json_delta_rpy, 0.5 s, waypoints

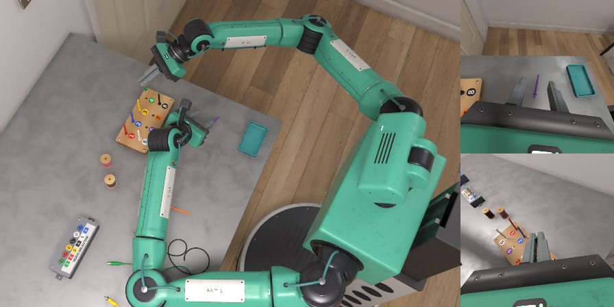R 758 -52 123, 44 70 -56, 84 -54 -3, 4. L 559 -51 87, -12 -78 -61, -99 13 2, 40. Camera 264 551 1457, 12 -37 -92, -87 -49 8

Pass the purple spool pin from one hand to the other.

{"right": {"position": {"x": 2.0, "y": -0.9, "z": -43.0}, "rotation": {"roll": -0.2, "pitch": -1.4, "yaw": 0.5}, "grip": 0.00}, "left": {"position": {"x": -8.0, "y": -12.7, "z": -32.4}, "rotation": {"roll": -1.9, "pitch": -1.0, "yaw": -3.2}}}
